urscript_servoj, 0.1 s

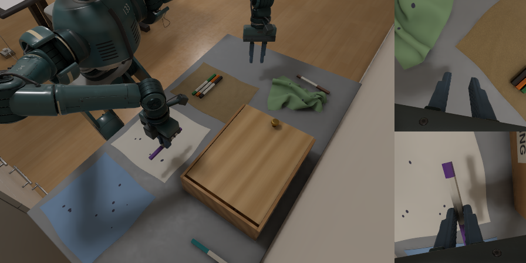R joints 120 37 -122 103 -69 73 -33, 453 -171 84, -1 0 -100, 100 -2 -1, 12. L joints 102 65 -98 98 -78 77 -26, 492 309 93, 16 -24 -96, -84 -54 0, 28. Torso joints 257. Base. Camera 835 -440 739, -40 44 -80, 79 61 -6
servoj([2.0954, 0.6460, -2.1318, 1.8010, -1.1970, 1.2758, -0.5681]) # right
rq_move(227) # right
servoj([1.7822, 1.1374, -1.7161, 1.7065, -1.3569, 1.3402, -0.4478]) # left
rq_move(189) # left
set_torso([0.257])
set_base([0.000, 0.000, 0.0000])

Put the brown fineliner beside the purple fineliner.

servoj([2.0817, 0.5339, -2.0876, 1.8127, -1.1755, 1.2519, -0.4496]) # right
rq_move(235) # right
servoj([1.7754, 1.1120, -1.7118, 1.6132, -1.3878, 1.3130, -0.3859]) # left
set_base([0.000, 0.000, -0.0002])
